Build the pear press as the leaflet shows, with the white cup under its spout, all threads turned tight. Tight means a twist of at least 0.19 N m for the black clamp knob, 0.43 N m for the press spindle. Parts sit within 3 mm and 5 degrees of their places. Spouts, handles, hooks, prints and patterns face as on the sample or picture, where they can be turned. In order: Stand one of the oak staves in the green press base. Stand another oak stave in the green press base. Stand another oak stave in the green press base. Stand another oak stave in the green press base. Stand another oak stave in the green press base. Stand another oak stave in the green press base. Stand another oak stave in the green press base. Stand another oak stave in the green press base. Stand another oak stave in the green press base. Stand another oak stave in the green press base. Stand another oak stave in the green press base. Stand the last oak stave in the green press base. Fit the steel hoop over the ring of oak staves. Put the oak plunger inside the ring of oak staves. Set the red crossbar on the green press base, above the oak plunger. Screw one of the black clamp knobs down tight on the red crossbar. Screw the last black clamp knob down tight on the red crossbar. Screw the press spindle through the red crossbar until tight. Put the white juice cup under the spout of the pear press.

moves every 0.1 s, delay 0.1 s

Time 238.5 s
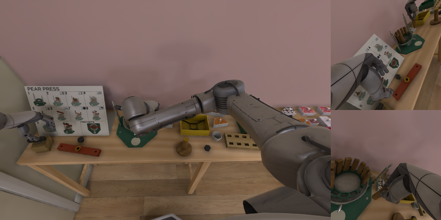C548 R476647368504600506545493589000t517539634i517560635m507548568r488547560e551588341 L368637336500600500452500413048t513482634i524417636m506417635r489416631e347551235 E485548

R445493507501503501500t503533485e440497493
R448494506501503501500t503533485e443493491
R460499505t503533485e454490492
R473504503t503533485e467487495
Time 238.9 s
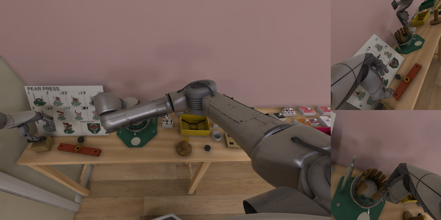C548 R457645370505600506549493587000t517539634i517560635m507548568r488547560e533587339 L369637336500600500452500413048t513482634i524417636m506417635r489416631e347550235 E485548

R488508502t503533485e482492497
R498510501500500501500t503533485
R502507500t503533485
R502504499t503533485
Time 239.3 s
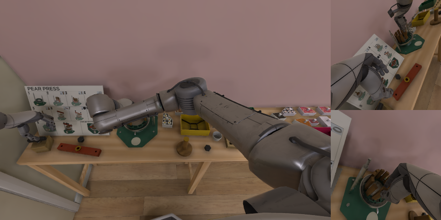C548 R451649371504600506549493587000t517539634i517560635m507548568r488547560e525584338 L369637336500600500452500413048t513482634i524417636m506417635r489416631e347551235 E485548

Rt503533485
Rt503533485
Rt503533485
Rt503533485
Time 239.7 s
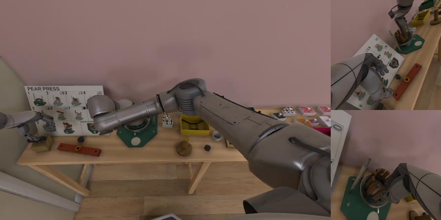C548 R451650371504600506549493587000t517539634i517560635m507548568r488547560e524584337 L369637336500600500452500413048t513482634i524417636m506417635r489416631e347551235 E485548

Rt503533485
Rt503533485
R503499500t503532485
R504499500t503532485
Rt503533485
Rt503533485
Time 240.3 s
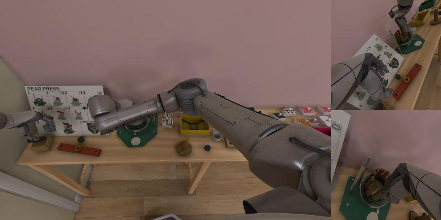C548 R452650371504600506549493587000t517539634i517560635m507548568r488547560e525585337 L369637336500600500452500413048t513482634i524417636m506417635r489416631e347551235 E485548

Rt503533485
Rt503532485
Rt503532485
Rt503532485
Rt503533485
Rt503533485
Rt503532485
Rt503532485
Rt503532485
R501500499t503532485
R500501499501502501500t503532485
R499503499t503532485
R500504499t503532485
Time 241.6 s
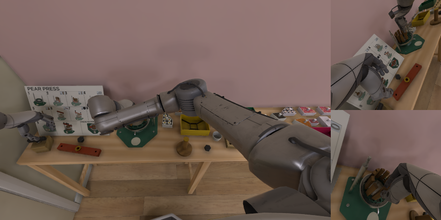C548 R451651371503600507550492586000t517539634i517560635m507548568r488547560e524585337 L369637336500600500452500413048t513482634i524417636m506417635r489416631e347551235 E485548

R501504498t503532485
R501504499t503532485
R501504499t503532485
R502504499t503532485
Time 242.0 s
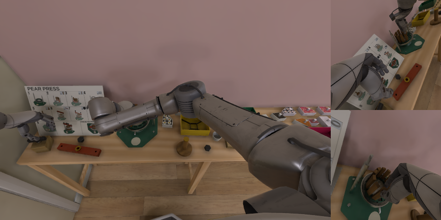C548 R451653371503600507550492586000t517539634i517560635m507548568r488547560e524586336 L369637336500600500452500413048t513482634i524417636m506417635r489416631e347551235 E485548

R502503499t503532485
R502503499t503532485
R501503499t503532485
R501504499t503532485
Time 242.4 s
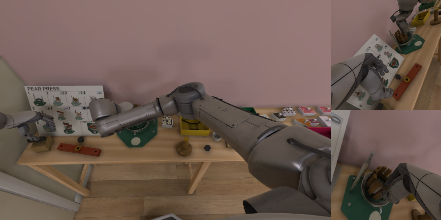C548 R451655371503600507550492586000t517539634i517560635m507548568r488547560e524588336 L369637336500600500452500413048t513482634i524417636m506417635r489416631e347551235 E485548

R501503499t503532485
Rt503532485
Rt502532485
Rt502532485
Rt502532485
Rt501519493i504481492
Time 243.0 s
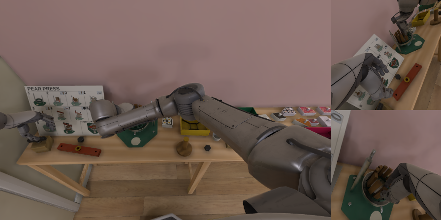C548 R451656371503600507550492586000t517539634i517560635m507548568r488547560e524588335 L369637336500600500452500413048t513482634i524417636m506417635r489416631e347551235 E485548

Rt500502500i500498500
R502499499t500499500i499500500
Ri498500499
Rt500500499i499500499
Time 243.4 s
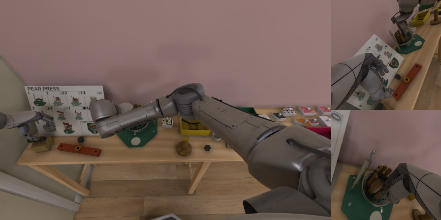C548 R451656371503600507550492586002t516537634i518562636m507548568r488547560e524588336 L369637336500600500452500413048t513482634i524417636m506417635r489416631e347551235 E485548

Rt500500499i499501499
R501496499t499496500i498504500
R501490499t499492500i498509500m500501504r500498505
R504482499t498490500i499511500m500499505r501497507
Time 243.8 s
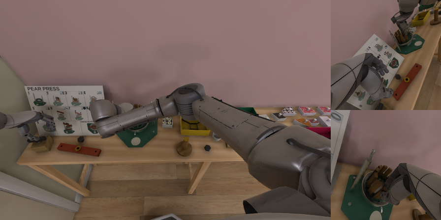C548 R451655371503600507550492586006t516534634i517565635m507548568r488547560e524588336 L369637336500600500452500413048t513482634i524417636m506417635r489416631e347551235 E485548

R510476498t499494500m500499508r501497507e509489508
R522477497500499500500m500499506r500499506e521488512
R538484495500498500500m500501504r500500504e536493514
R550492493499498500500m500500502e548499512
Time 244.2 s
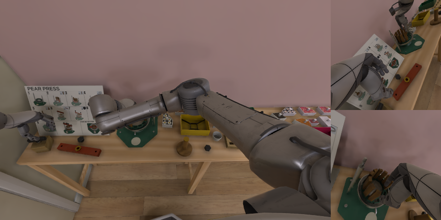C548 R457647370503600507549492587018t515527634i516575635m507547577r489543570e534584340 L369637336500600500452500413048t513482634i524417636m506417635r489416631e347551235 E485548

R557497492499498500500m500500502e554499510
R558499492500497499500
R559500491500496499500m500500502
R558500491499496499500
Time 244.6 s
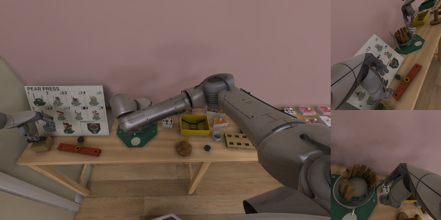C549 R478645367503600508546492588018t515527634i516575635m507547579r489544571e556583343 L369637336500600500452500413048t513482634i524417636m506417635r489416631e347550235 E485548

R559500491499497499500e557494497
R559501491499497499500e557490495
R559500491500496500500e558489491
R559501491499495500500e558488487
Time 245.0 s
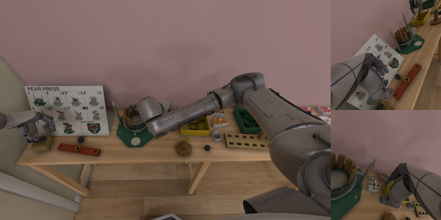C548 R502645364503600507541492591018t515527634i516575635m507547580r489544571e580580341 L368637336500600500452500413048t513482634i524417636m506417635r489416631e347551235 E485548

R558499492500496500500e557485484
R558500492499496499500e555483481
R558501493500496499500e555482477
R559502493500495499500e555480472
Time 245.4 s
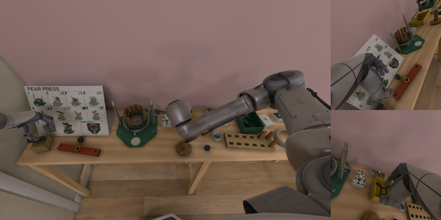C548 R525645361502600507535493593018t515527634i516575635m507547580r489544571e603574333 L368637336500600500452500413048t513482634i524417636m506417635r489416631e346551235 E485548

R558502494500495500500e553478468
R558503495499495500500e549477465
R558504496499496500500e544475464
R558505496500496500500e539474463
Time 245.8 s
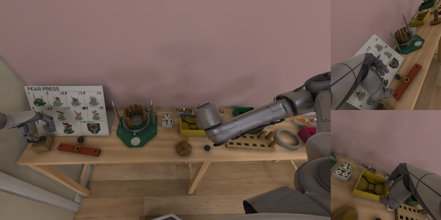C548 R548647359502600507528493596018t515527634i516575635m507547580r489544571e624564319 L368637336500600500452500413048t513482634i524417636m506417635r489416631e346551235 E485548

R557506497500496500500e535472463
R558507498500495500500e531472462
R558507499500495500500e526472464
R558507499500496501500
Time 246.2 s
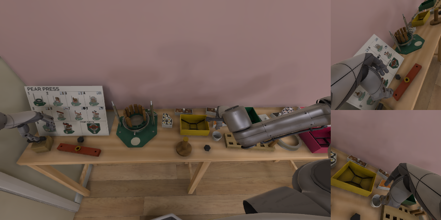C548 R571650359502600507522493597018t515527634i516575635m507547580r489544571e637553304 L368637337500600500452500413048t513482634i524417636m506417635r489416631e346551235 E485548

R557507499500496501500
R557507499500496500500
R556507499501496500500
R557508500501497500500
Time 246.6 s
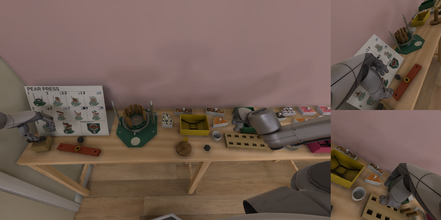C548 R594653359501600507516493598018t515527634i516575635m507547580r489544571e643544291 L368637337500600500452500413048t513482634i524417636m506417635r489416631e346551236 E485548

R557508500500497500500
R556507500500497500500
R556507499500497501500
R553507498500497500500
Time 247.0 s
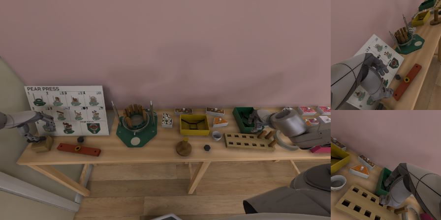C548 R614656359501600507512493599018t515527634i516575635m507547580r489544571e645540286 L368637337500600500452500413048t513482634i524417636m506417635r489416631e346551236 E485548

R547507498500498500500
R535507499
R520509498500499500500
R508508498
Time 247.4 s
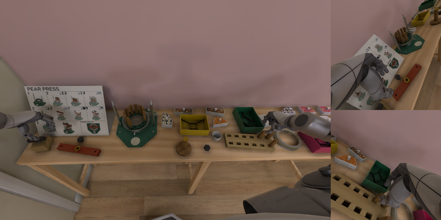C548 R634660359500600507509493599018t515527634i516575635m507547580r489544571e646542282 L368637337500600500452500413048t513482634i524417636m506417635r489416631e346551236 E485548

R502505499
hold
hold
hold
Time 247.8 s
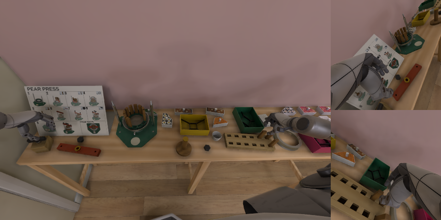C548 R636662359500600507508493599018t515527634i516575635m507547580r489544571e647543282 L368637337500600500452500413048t513482634i524417636m506417635r489416631e346551236 E485548

hold
hold
R498499498
hold
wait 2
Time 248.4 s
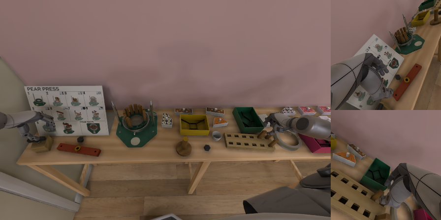C548 R635662359501600507508493599018t515527634i516575635m507547580r489544571e646543282 L368637337500600500452500413048t513482634i524417636m506417635r489416631e346551236 E485548

R500503499t500502500i500498500
R500507500500499500500t501504500i500496500
R500511500i500496500
R501513499t500503500i500496500e502516498
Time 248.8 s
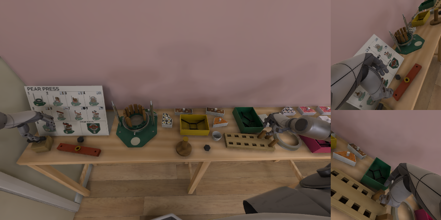C548 R635664359500600507508493599013t515530634i516572635m507547580r489544571e647545283 L368637337500600500452500413048t513482634i524417636m506417635r489416631e346551236 E485548

R501512499t500503500i500496500e502515497
R501508498i500496500e501512499
R500503499t500503500i500495500e501507498
R500500499t500503500i500495500e500503500
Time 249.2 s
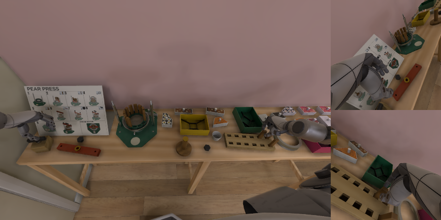C548 R635668359500600507507493599008t516533634i517567635m507547580r489544571e647550282 L368637337500600500452500413048t513482634i524417636m506417635r489416631e346551236 E485548

Ri501495500e500501500
Rt501503500i501495500
Ri501495500
R500498499t500503500i500495500
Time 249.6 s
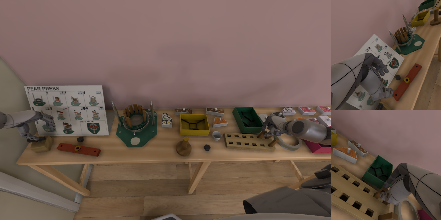C548 R635668359500600507508493599003t516536634i517562636m507547580r489544571e647550282 L368636337500600500452500413048t513482634i524417636m506417635r489416631e346551236 E485548

R500493499t500505499i501494498
R500487499t502519494i503482492m500500497r500500498e501492496
R498480499t504531486i506471484r500500497e501488495
R492476498t504533484i506469483m500500496r500500497e500483496
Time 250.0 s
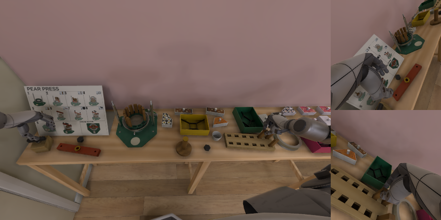C548 R635665359501600507508493599000t516537634i518559635m507547578r489544570e647548281 L368637337500600500452500413048t513482634i524417636m506417635r489416631e346551235 E485548

R478478500t504534484i507469483m500500497r500500497
R462484502t504533485m500500497r500500497
R451491502500499500500t504533485m500500497r500500497
R446494502t504533485m500500497r500501497
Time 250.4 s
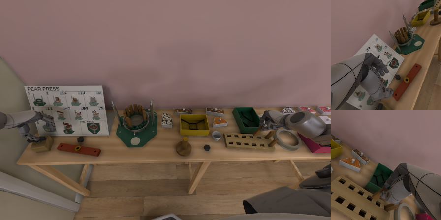C548 R622657360500600507507493599000t516538634i518559635m507547574r489544565e647542282 L368637337500600500452500412048t513482634i524417636m506417635r489416631e346551236 E485548

R443495502t504533485m500500497r500501497
R443495502t504533485m500500497r500501497
R443495501500499500500t504533485m500500497
R443495502t504533485m500500497r500501498
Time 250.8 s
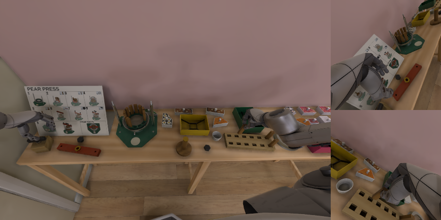C548 R602656361500600507507493600000t516538634i518559635m507548571r489545562e645546286 L368637337500600500452500413048t513482634i524417636m506417635r489416631e346551236 E485548

R442495503t504533485m500501498e489524526
R442495503501499500500t504533485m500501498r500502499e486524529
R442494503t504533485e484527529
R443495502500499500500t504533485e481529530
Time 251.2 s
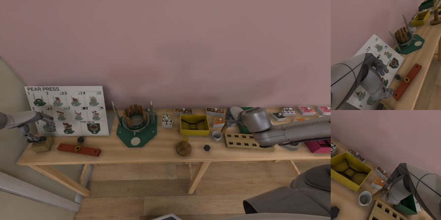C548 R578654362500600507505493600000t516538634i518559635m507549568r489547560e642555296 L368637337500600500452500413048t513482634i524417636m506417635r489416631e346551236 E485548

R443495502500499500500t504533485
R443495502500498500500t504533485
R442494503t504533485
R443495503t504533485e464528535
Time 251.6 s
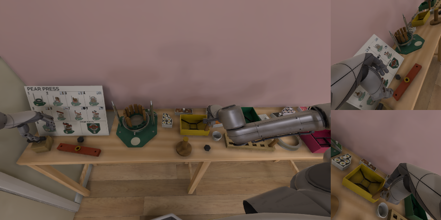C548 R552652364500600507503493600000t516538634i518559635m507549567r489547560e630570311 L368637337500600500452500413048t513482634i524417636m506417635r489416631e346551235 E485548

R442495503500499500500t504533485e460526535
R443495503t504533484e456524534
R443495502t504533484e456523531
R444495502500499500500t503533484e452521529
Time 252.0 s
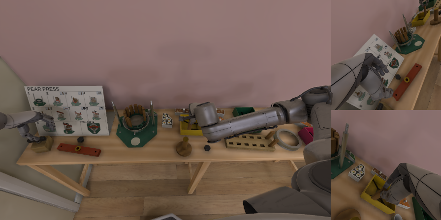C548 R531651365500600507503493600000t516538634i518559635m507549567r489547560e618578321 L368637336500600500452500413048t513482634i524417636m506417635r489416631e346551235 E485548

R443494502t503533485e450518527
R443494503501499500500t503533485e448515525
R443494503t503533485e447513522
R444495502500499500500t503533485e446511519
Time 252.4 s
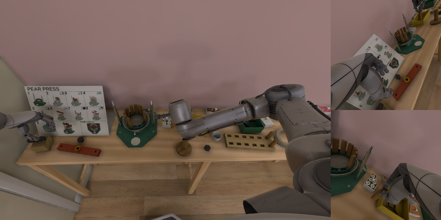C548 R505649367501600507501493600000t516538634i518559635m507549567r489547560e593587334 L368637336500600500452500413048t513482634i524417636m506417635r489416631e347551235 E485548

R444495502500499501500t503533485e445509516
R444495502t503533484e445507513
R444494503501499501500t503533484e444503511
R444494503t503533484
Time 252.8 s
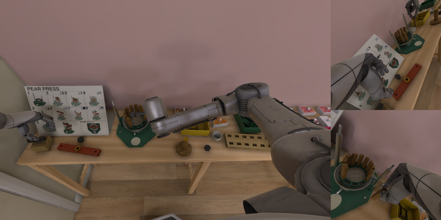C548 R484647368500600507501493600000t517538634i518559635m507549567r489547560e576589339 L368637336500600500452500413048t513482634i524417636m506417635r489416631e347551235 E485548

R446494502500499500500t503533485
R451495502t503533485
R463499501t503533485e461500499
R476504501t503533485e474501498
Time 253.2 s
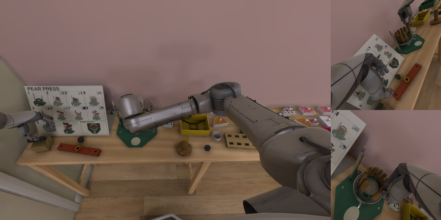C548 R463646369501600506500494600000t517538634i518559635m507549567r489547560e555590341 L368637336500600500452500413048t513482634i524417636m506417635r489416631e347551235 E485548

R490509500t503533484e487503498
R498511500t503533484
R501507499t503533484
R502503499t503533485
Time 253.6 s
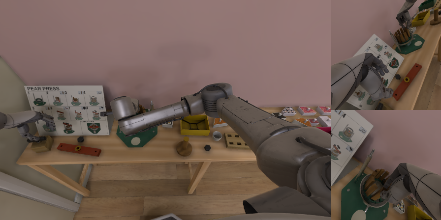C548 R458649369501600507499493600000t517538633i518559635m507549567r489547560e547591340 L369637336500600500452500413048t513482634i524417636m506417635r489416631e347550235 E485548

Rt503533485
Rt503533484
R501499500t503533484
Rt503533484
Rt503533484
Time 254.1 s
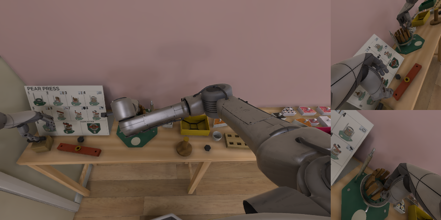C548 R458650369500600507499493600000t517538633i518559635m507549567r489547560e548591340 L369637336500600500452500413048t513482634i524417636m506417635r489416631e347550235 E485548

R501501500t503533484
R501503500500501499500t503533485
R501504500t503533485
R501504500t503533484i506469483
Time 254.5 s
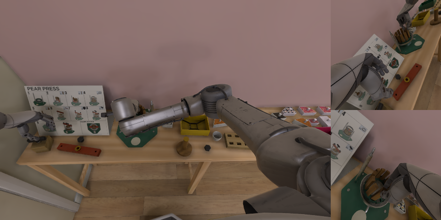C548 R458651370501600507500493600000t517538634i518559635m507549567r489547560e546592339 L368637336500600500452500413048t513482634i524417636m506417635r489416631e347550235 E485548

R501504500t503533484
R501505499t503533484
R501505499t503533485
R501505499t503533485
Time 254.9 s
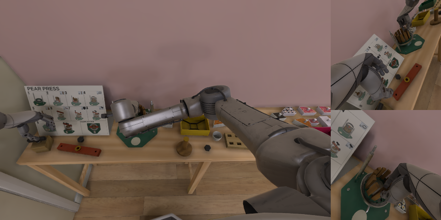C548 R458653370501600507500493600000t517538633i518559635m507549567r489547560e546593339 L369637336500600500452500413048t513482634i524417636m506417635r489416631e347550235 E485548

R501504499t503533485
R502504499t503533485
Rt503533485
Rt503533484
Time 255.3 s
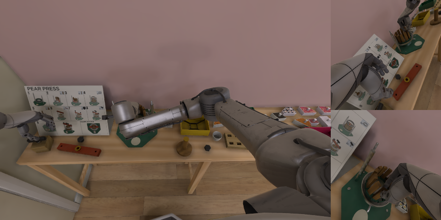C548 R458655370501600507500493600000t517538634i518559635m507549567r489547560e546594338 L369637336500600500452500413048t513482634i524417636m506417635r489416631e347550235 E485548

R501500499t503533484
Rt504533484
Rt502526490i504476489
Rt500509497i501491497
Rt500499500i501500500
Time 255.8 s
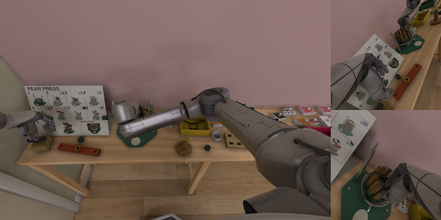C548 R458655370501600507500493600000t516538634i518560635m507549567r489547560e546594338 L368637336500600500452500413048t513482634i524417636m506417635r489416631e347551235 E485548

Ri501500500
Ri500501500
Rt500500499
R501498499t500498499i500502499
R502492499t499494500i499508499m500499503r500498503
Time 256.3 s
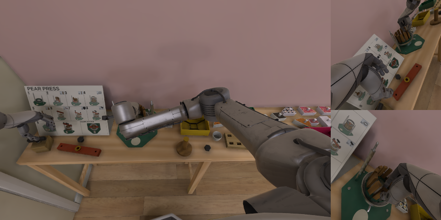C548 R458655370501600507500493600003t516536634i518562636m507549567r489547560e546594338 L369637336500600500452500413048t513482634i524417636m506417635r489416631e347550235 E485548

R503486499t498490500i498513499m500499505r500497507
R508485498t498492501i498511500m499499508r500497507
R515487497t499497501m499499507r500499506e512493504
R530492496i500501501m500501504r500500504e526494504
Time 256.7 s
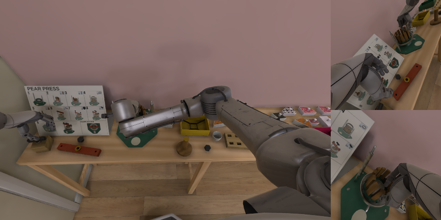C548 R459651370501600507500493600017t515527633i517573635m507547573r489544566e548593339 L369637336500600500452500413048t513482634i524417636m506417635r489416631e347550235 E485548

R544497494500501500500m500500502r500500503e540497502
R555502493m500500502e549501498
R558503492m500500503e553500495
R559503492r500500501e554497493
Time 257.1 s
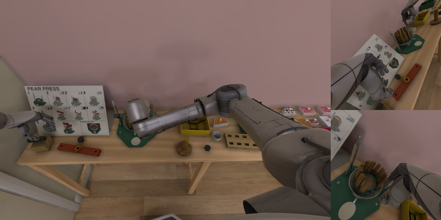C548 R477650367501600507501493600018t515527634i517575636m507547578r489544571e569592339 L369637336500600500452500413048t513482634i524417636m506417635r489416631e347551235 E485548

R559502492500501500500m500500502e554495490
R559503492e554493487
R559503491e553490485
R559503491e552488482
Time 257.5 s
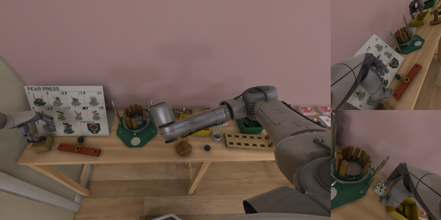C548 R501652364501600508502492600018t515527634i517575636m507547580r489544571e591589334 L368637336500600500452500413048t513482634i524417636m506417635r489416631e347551235 E485548

R558502492500501500500e550486480
R559503492e550484476
R559503492499501500500e550482473
R559503492499501500500e547479471
